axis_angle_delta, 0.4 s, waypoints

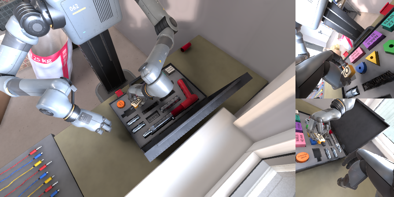R 481 -262 120, 0 0 -100, 84 54 0, 40, tips 17 18 124, 26 75 125, 6 75 124, -13 40 66. L 473 -70 85, 6 -36 -93, 99 15 0, 27, tips 17 -25 124, 26 -69 125, 6 -69 124, -13 -42 57. Base. Camera 793 -199 758, -39 24 -89, 63 77 -7

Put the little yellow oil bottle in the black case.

right position: 0.0 0.0 0.0; rotation: 0.99 -0.04 0.11 0.1; gripper: 4.0; thumb: 0.0 0.0 0.0; index: 0.0 0.0 0.0; middle: 0.0 0.0 0.0; ring: 0.0 0.0 0.0
left position: -1.4 -4.5 -2.3; rotation: -0.03 0.04 -1.00 10.5; gripper: 1.3; thumb: 0.2 -1.4 -0.3; index: -0.1 0.7 -0.1; middle: 0.0 0.6 -0.2; ring: 0.0 0.1 0.0
base: 0.0 0.0 0.0
